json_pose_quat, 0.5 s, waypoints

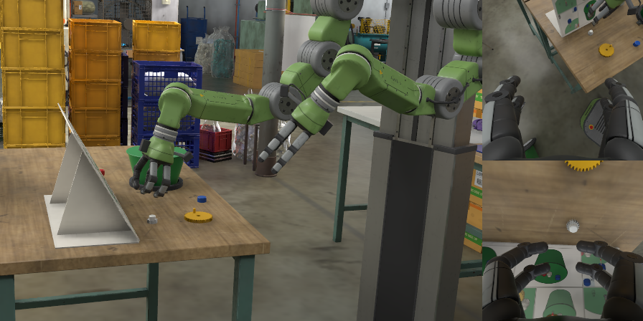R 618 -327 70, 31 -6 -95, 27 96 3, 39, tips 18 -27 131, 18 27 131, -18 27 130, -18 -27 131. L 536 52 239, 35 -46 -81, -82 -57 -4, 126, tips 18 74 147, 18 -74 147, -18 -74 147, -18 74 147. Base. Camera 1575 1069 572, -66 -72 -23, -74 67 5
{"right": {"position": [0.618, -0.327, 0.070], "rotation": [0.161, 0.139, 0.977, -0.006], "gripper": 0.039, "thumb": [0.018, -0.027, 0.131], "index": [0.018, 0.027, 0.131], "middle": [-0.018, 0.027, 0.130], "ring": [-0.018, -0.027, 0.131]}, "left": {"position": [0.536, 0.052, 0.239], "rotation": [0.127, 0.840, -0.448, 0.279], "gripper": 0.126, "thumb": [0.018, 0.074, 0.147], "index": [0.018, -0.074, 0.147], "middle": [-0.018, -0.074, 0.147], "ring": [-0.018, 0.074, 0.147]}, "base": [0.000, 0.000, 0.000]}

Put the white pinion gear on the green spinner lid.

{"right": {"position": [0.635, -0.305, 0.052], "rotation": [0.172, 0.095, 0.980, -0.015], "index": [0.018, 0.028, 0.131]}, "left": {"rotation": [0.128, 0.839, -0.448, 0.279]}}
